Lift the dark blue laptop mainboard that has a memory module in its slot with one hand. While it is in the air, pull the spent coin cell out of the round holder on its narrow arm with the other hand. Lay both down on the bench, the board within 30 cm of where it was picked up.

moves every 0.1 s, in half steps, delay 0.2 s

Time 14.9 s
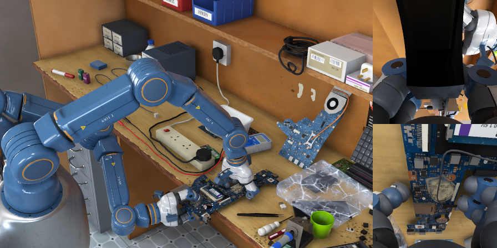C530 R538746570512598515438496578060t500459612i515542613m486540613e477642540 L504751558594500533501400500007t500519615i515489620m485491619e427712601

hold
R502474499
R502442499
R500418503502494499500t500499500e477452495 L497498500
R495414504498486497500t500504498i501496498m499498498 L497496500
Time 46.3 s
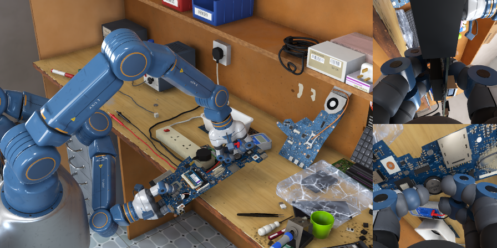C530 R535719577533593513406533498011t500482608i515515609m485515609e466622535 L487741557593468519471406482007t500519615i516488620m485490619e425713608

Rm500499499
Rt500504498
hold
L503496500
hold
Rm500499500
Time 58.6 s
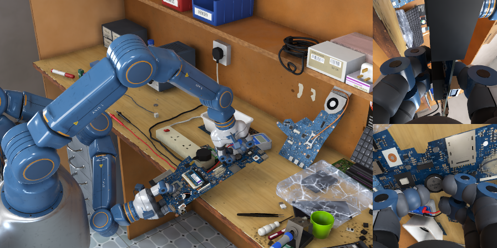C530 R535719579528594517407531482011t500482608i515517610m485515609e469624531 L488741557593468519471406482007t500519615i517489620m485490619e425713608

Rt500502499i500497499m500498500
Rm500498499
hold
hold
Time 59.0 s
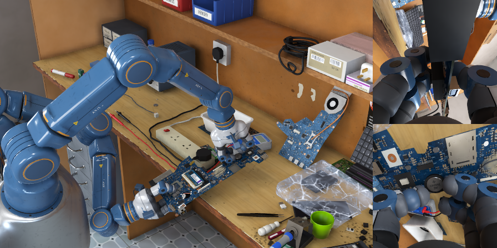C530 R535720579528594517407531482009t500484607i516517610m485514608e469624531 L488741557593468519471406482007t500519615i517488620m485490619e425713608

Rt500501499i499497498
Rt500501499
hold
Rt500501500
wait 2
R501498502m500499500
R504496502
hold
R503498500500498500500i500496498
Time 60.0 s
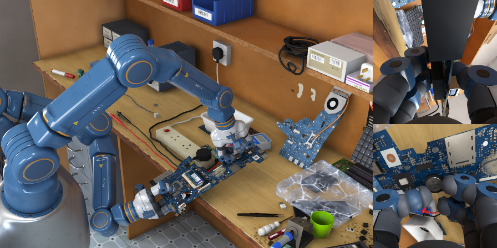C530 R535719579528595517407531483007t500485606i516517610m485513608e469624532 L488741557593468519471406482007t500519615i517488620m485490619e425713608

R501498502499498508500
R501498502496498515500
hold
R503498500500500503500
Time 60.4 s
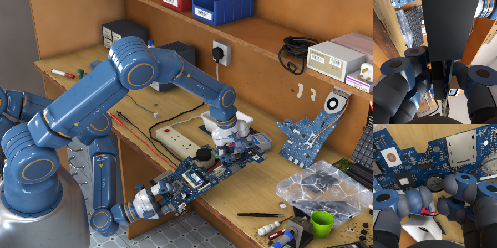C530 R535719579522596515405525481007t500485606i516517610m485513608e471626531 L488741557593468519471406482007t500519615i517488620m485490619e425713608

R500498500
hold
Rt500501499i499495497m500499499
Rt500505497i499492495m500496498
Rt500507495i499489493m500494496
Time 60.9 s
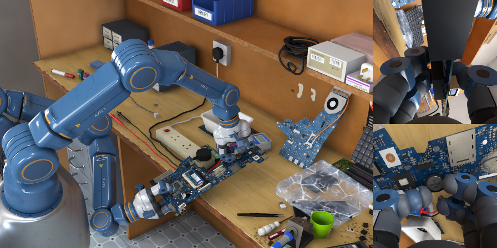C530 R536720579521597515405523481007t500486606i516517610m485513608e471627531 L488741557593468519471406482007t500519615i517488620m485490619e425713608

hold
Rt500504497 L496500498
Rt500503499i499490494m500497499
hold
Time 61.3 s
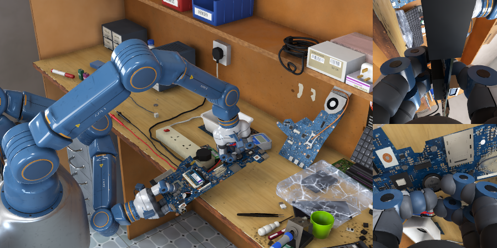C530 R535720579521597515405523481000t500492602i516515609m485508605e471627531 L488741557593468520471406482007t500519615i517488620m485490619e425713608

hold
Rt500502500i499490494m500498500
Rm500498500
Rm500497500
Rt500500501i498491496m500498502
Rt500497503i498494498m500501503
Rt500495504i498497499m500503504
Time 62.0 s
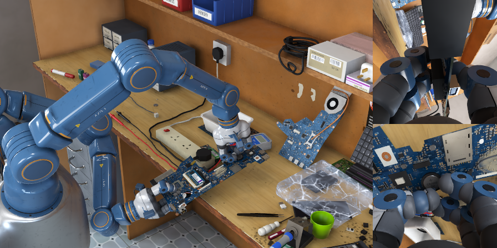C530 R535720579520597515405523481000t500494603i517513610m485506606e471627531 L488741557593468519471406482007t500519615i517488620m485490619e425713608

hold
Rt500500499i499493495m500499500
Rt500505496i499489493m500495497
Rt500507494i499487491m500494495
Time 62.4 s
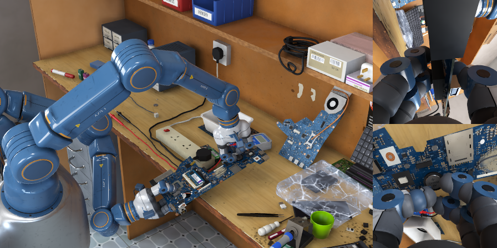C530 R535720579521597515405523481000t500490606i516515612m485508609e471627531 L488741557593468519471406482007t500519615i517488620m485491619e425713608

R504496502503500493500t500502498i499491493m500499497
R507496503503500488500t500494503i498499496m500507501 Li501523484m500521484
R507494503502500489500t500489505i498504498m500511502
R507494503503500493500t500489505m500510502
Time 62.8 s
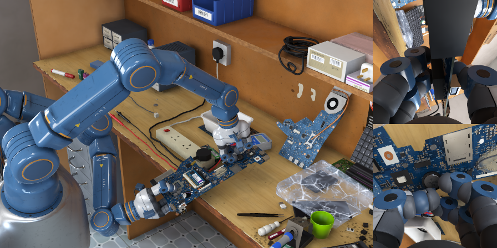C530 R536720579524596516405527482000t500493603i517514612m484506607e470626531 L488741557593468520471406482007t500519615i517488620m485491619e425713608

R504494502502500496500i498501497
Ri498498496
Ri498496496
Ri498495496
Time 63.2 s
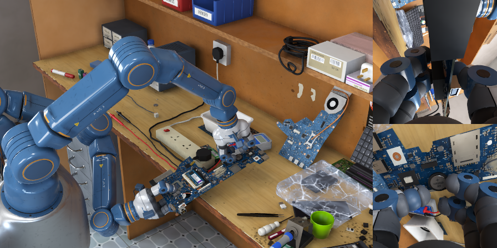C530 R536719580527595517406530482013t500482608i516521611m484515609e470625531 L488741557593468520471406482007t500519615i517488620m485491619e425713608

Ri498494496
Ri498493496
R503498500500500500500
R503498500497498510500i499492496
R503500500495498521500t500503500i499496497m500498500
R503500500496498522500t500505500i500498499m500495502
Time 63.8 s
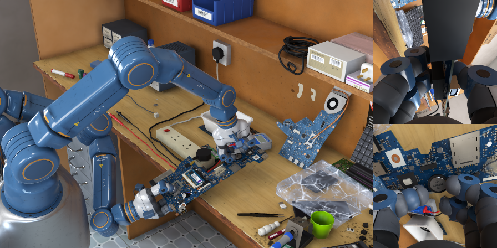C530 R536719580526595516406528482014t500482608i515520610m484516609e471626531 L488741557593468520471406482007t500519615i517488620m485491619e425713608

R501500502497498520500t500505500i500499499
R498500501496498515500t500505500m500494502
R497500500497498510500t500505500m500493500
Rt500505500
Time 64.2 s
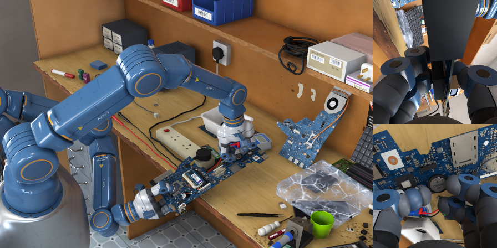C530 R537719580510599513403513480008t500486608i515520610m484513611e475632532 L488741557593468519471406482007t500519615i517489620m485491619e425713608

R499500498t500502498i500497499m500497499
Rt500506494i500493497m500494496
Rt500511488i500489493m500490492
Rt500513486i500487491m500487489
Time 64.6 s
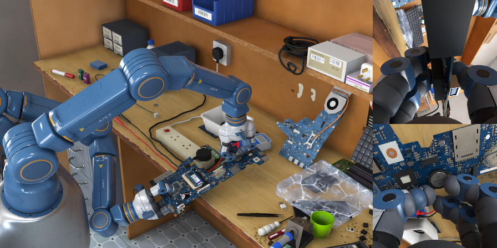C530 R537720580508599512403510479001t500490608i515518609m484508611e475633532 L488741557593468519471406482007t500519615i516489620m485491619e425713608

Rt500511488m500490491
Rt500511490i500493496m501491492
Rt500510492i500495499m502492494
Ri500496499m502493494
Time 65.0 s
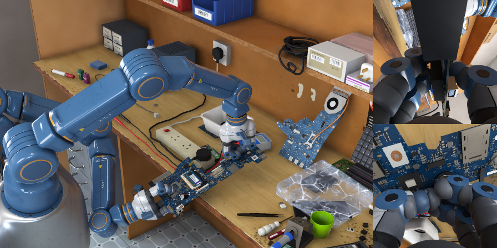C530 R537719580508599513403511479000t500495602i516508602m483501606e475633532 L487741556593468519471406482007t500519615i516489620m485491619e425714608

R493498497t500503496i500500501m501500498
R492494496500500500500t500492502i500507504m501512504
R489490495503502490500t500485504i500511506m501515504
R490488497503502480500t500484504i499511505m501517503
